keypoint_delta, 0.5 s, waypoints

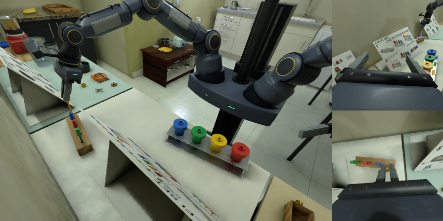R -362 367 501, -27 92 -28, -71 0 70, 12. L 359 250 205, -98 7 -20, -17 35 92, 110. Base. Camera 1329, 3 64 77, 100 -5 0

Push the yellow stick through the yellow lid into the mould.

R667466463517501498527501472 L500500500 B500500500
